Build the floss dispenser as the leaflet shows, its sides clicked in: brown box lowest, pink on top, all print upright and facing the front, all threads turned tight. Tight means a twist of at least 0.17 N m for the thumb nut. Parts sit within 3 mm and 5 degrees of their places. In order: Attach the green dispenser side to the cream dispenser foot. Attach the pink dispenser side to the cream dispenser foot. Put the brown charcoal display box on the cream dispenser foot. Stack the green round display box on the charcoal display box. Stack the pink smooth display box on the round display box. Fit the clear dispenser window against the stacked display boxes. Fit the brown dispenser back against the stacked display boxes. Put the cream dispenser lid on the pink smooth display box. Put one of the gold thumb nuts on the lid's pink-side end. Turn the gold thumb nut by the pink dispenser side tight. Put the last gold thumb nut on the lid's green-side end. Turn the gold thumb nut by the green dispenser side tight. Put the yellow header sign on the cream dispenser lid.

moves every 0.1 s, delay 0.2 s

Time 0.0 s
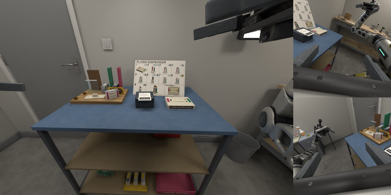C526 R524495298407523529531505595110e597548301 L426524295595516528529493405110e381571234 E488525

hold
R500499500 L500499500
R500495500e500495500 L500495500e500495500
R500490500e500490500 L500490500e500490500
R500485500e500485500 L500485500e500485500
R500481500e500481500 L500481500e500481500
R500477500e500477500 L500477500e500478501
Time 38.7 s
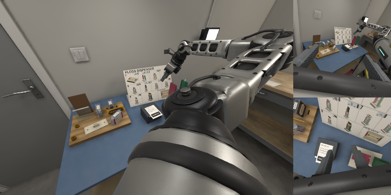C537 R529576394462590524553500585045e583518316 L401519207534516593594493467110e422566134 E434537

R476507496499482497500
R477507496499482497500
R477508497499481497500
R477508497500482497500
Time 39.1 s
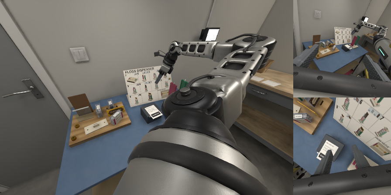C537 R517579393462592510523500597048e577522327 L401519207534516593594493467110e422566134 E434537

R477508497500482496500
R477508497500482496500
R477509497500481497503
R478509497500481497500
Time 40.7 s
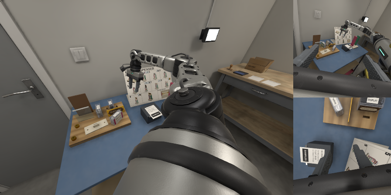C537 R478594389487598484422500563054e539541350 L401519207534516593594493467110e422566134 E434537

R478508499503481498500e475504503
R477508499503482499500
R477508499503482499500
R478508499503482499500
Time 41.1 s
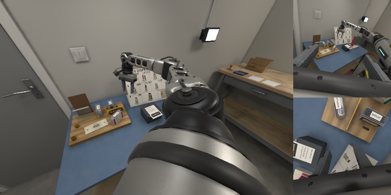C537 R469597389494599486409500541054e531544351 L401519207534516593594493467110e422566134 E434537

R477508499503482499500
R477508499504481499500
R477508500504481500500
R477507500503482500500
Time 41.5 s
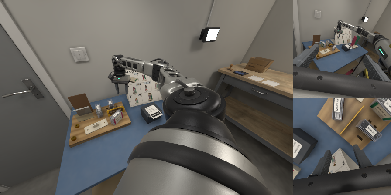C537 R459600388499599489401500515054e519546351 L401519207534516593594493467110e422566134 E434537

R477507500503482500500
R476507499504482501500
R476507499504482501500
R476508500503481501500
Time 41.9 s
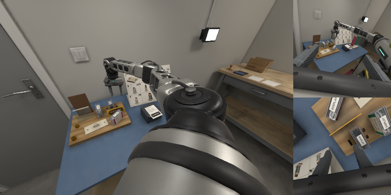C537 R449604388501600494401500486054e509547350 L401519207534516593594493467110e422566134 E434537

R476508500503482501500
R479507499503487501500
R483506499502492501500
R490504500
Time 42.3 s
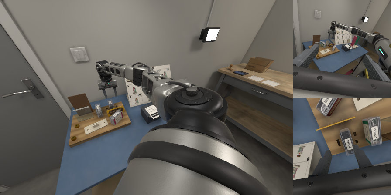C537 R438607388500600500409500459054e496548346 L401519207534516593594493467110e422566134 E434537

hold
hold
R500500500500500500500
hold
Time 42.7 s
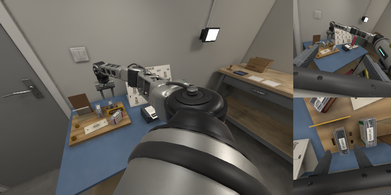C537 R435608388500600500410500456054e493549345 L401519207534516593594493467110e422566134 E434537

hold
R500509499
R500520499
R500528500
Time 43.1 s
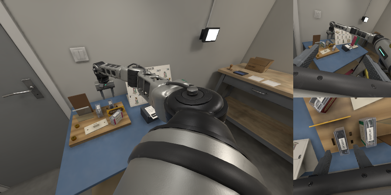C537 R435610388500600500410500456054e493549345 L401519207534516593594493467110e422566134 E434537

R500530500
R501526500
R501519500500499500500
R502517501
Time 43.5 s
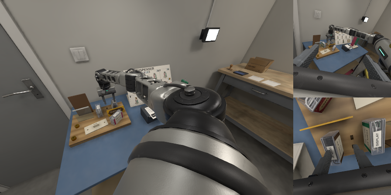C537 R434620388500600500410500456054e490554343 L401519207534516593594493467110e422566134 E434537

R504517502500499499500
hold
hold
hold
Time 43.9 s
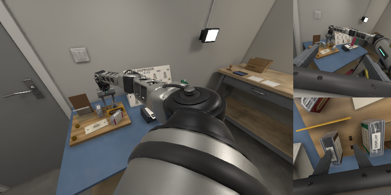C537 R434621388500600501411501455053e488554342 L401519207534516593594493467110e422566135 E434537

R504506502
R505496503
R507481504
R509467504
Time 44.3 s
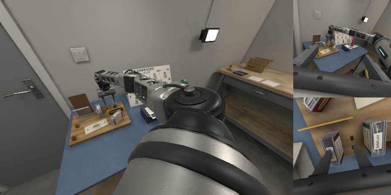C537 R435620388501600501411502455054e490553342 L401519207534516593594493466110e422566134 E434537

R512470505
R513482506499501500500
R509492504
R503497501500501500500
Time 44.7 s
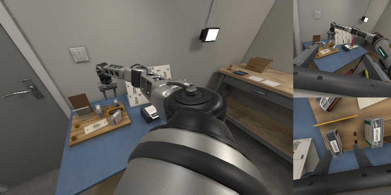C537 R440609390500600500411501455054e498549347 L401519207534516593594493467110e422566134 E434537

hold
hold
R504506503500497500500
R508513505500494500500
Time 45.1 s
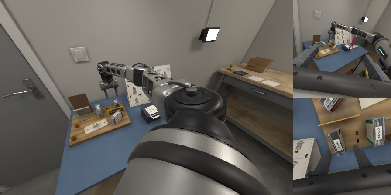C537 R441608390500600500410500456054e499549347 L401519207534516593594493467110e422566134 E434537

R509519505500494500500
R507523503500496500500
R503523501500498501500
R501521500
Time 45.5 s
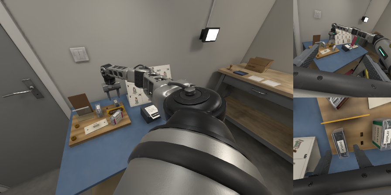C537 R444616392500600500414500449054e500551347 L401519207534516593594493467110e422566134 E434537

R500518500
R500515500
R500509500
hold
